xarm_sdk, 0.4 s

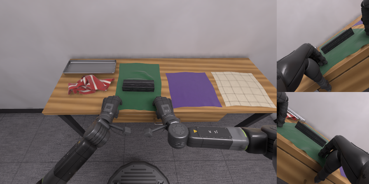R 424 -86 834, 56 14 -82, 81 12 57, 54, tips 6 -20 119, 21 48 125, 4 49 125, -13 51 122, -28 53 110. L 429 96 835, 56 -13 -82, -81 11 -58, 54, tips 6 21 118, 21 -48 124, 4 -49 125, -12 -51 121, -28 -53 110. Base. Head 0 50. Camera 86 0 1378, 61 0 -79, 0 -100 0
right.set_servo_cartesian([424.4, -85.9, 834.3, 144.9, -2.4, 100.4])
right.set_gripper_position(478)
right.move_thumb(6.0, -20.4, 118.6)
right.move_index(20.8, 47.8, 124.8)
right.move_middle(4.1, 49.3, 124.7)
right.move_ring(-12.9, 51.1, 121.8)
right.move_little(-27.7, 53.2, 109.6)
left.set_servo_cartesian([429.3, 96.5, 834.8, -144.9, -2.2, -99.5])
left.set_gripper_position(482)
left.move_thumb(6.0, 20.9, 118.4)
left.move_index(20.7, -47.7, 124.5)
left.move_middle(3.9, -49.4, 125.2)
left.move_ring(-12.1, -50.6, 121.5)
left.move_little(-27.8, -53.2, 109.5)
base.move(0.0, 0.0, 0.0)
head.move(0.0, 50.0)

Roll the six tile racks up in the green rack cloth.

right.set_servo_cartesian([424.6, -86.2, 831.3, 145.0, -2.4, 100.4])
right.set_gripper_position(474)
right.move_thumb(6.0, -20.4, 118.7)
right.move_index(20.7, 47.6, 125.0)
right.move_middle(4.2, 49.2, 124.4)
right.move_ring(-12.9, 51.2, 121.7)
right.move_little(-27.7, 53.3, 109.6)
left.set_servo_cartesian([430.4, 96.9, 832.7, -145.3, -2.2, -99.4])
left.set_gripper_position(481)
left.move_thumb(6.0, 21.0, 118.9)
left.move_index(20.6, -47.6, 124.5)
left.move_middle(3.9, -49.3, 125.1)
base.move(0.1, 0.0, 0.0)
